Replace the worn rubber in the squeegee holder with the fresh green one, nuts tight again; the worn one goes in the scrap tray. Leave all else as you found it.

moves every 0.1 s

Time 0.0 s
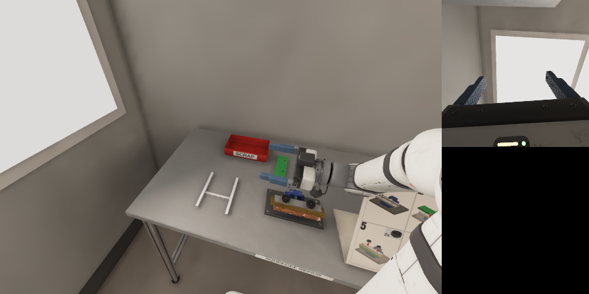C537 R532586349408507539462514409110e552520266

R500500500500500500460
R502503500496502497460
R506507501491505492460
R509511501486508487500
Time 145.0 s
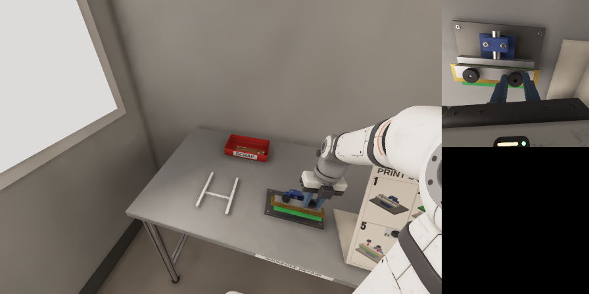C537 R576628341500600500597500477027e550520267

R501501500499559499500
R501501500499559500500
R501501500499559500500
R501501500500559499500
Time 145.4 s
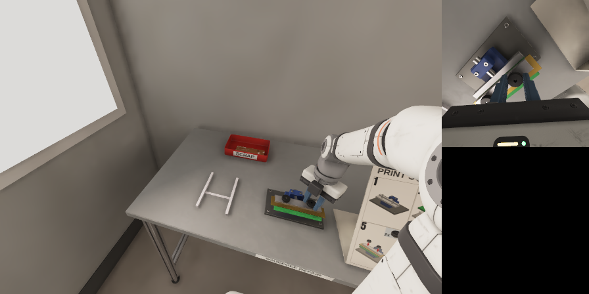C537 R576628341500600500549500413027e550520267

R501501500500559499500
R501501500499559500500
R501501500499560500500
R501501500499560500500
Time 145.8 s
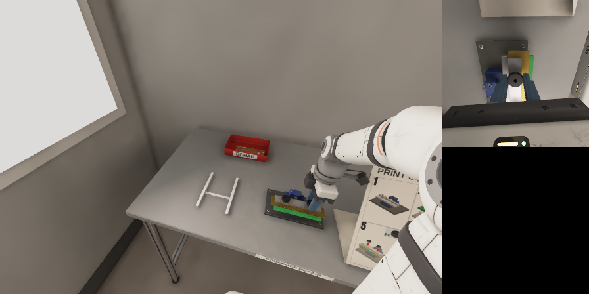C537 R576628341500600500469500405027e550520267

R501501500499559500500
R501501499499559500500
R501501499499559500500
R501501499499559500500
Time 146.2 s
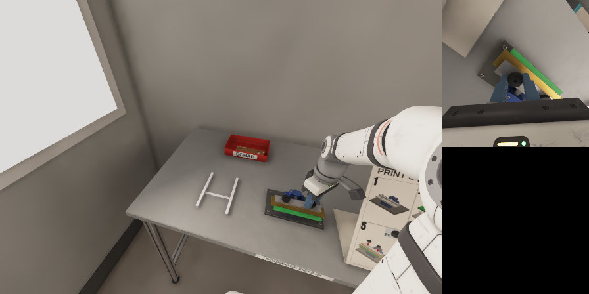C537 R576628341500600501409500459027e550520267

R501501499499555500510
R501500499499535500500
R500499499499509500500
R500499499500477500500
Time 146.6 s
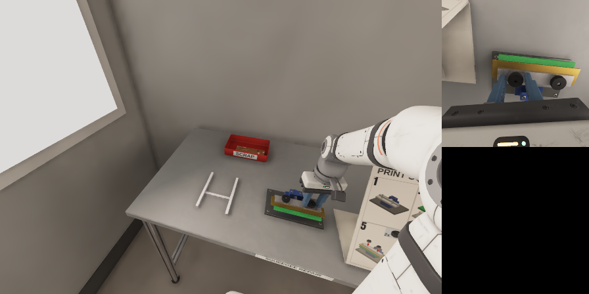C537 R576628341500600500400500508037e550520267

R500499500500452500500
R500499500500440500500
R500500500500437500500
R500500500500437500500
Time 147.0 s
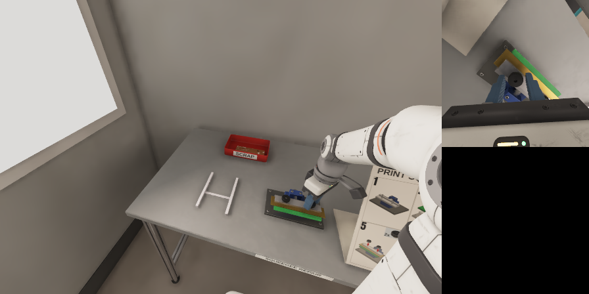C537 R576628341500600500422500437037e550520267

R500500500500437500500
R500500500500437501500
R500500500500436501500
R500500500500437501500
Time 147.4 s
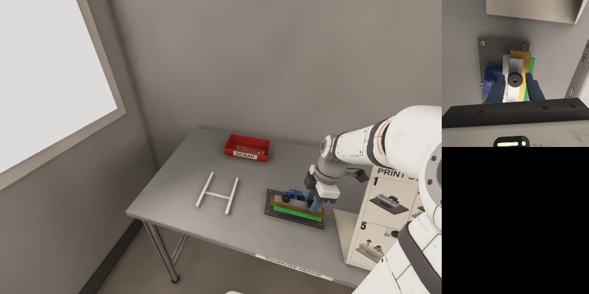C537 R576628341500600500501500400037e550520267

R500500500501437500500
R500500500501437500500
R500499500500437500500
R500499500500437500500
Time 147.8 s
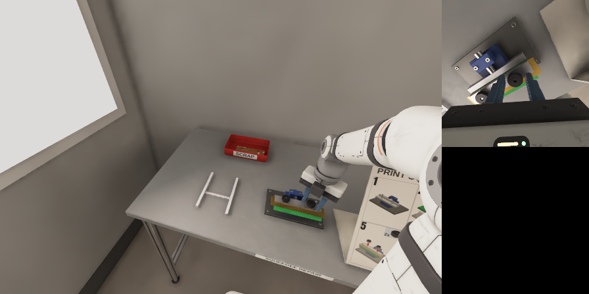C537 R576628341500600500578500437037e550520267

R500500500500437500500
R500500499500437500500
R500500500500436500500
R500500500500436501500
